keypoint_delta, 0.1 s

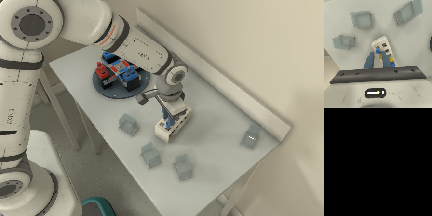R 25 705 511, 0 100 0, -51 0 86, 22. Base. Camera 818, 0 79 62, 100 -1 0

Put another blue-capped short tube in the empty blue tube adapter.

R500511500 B500500500
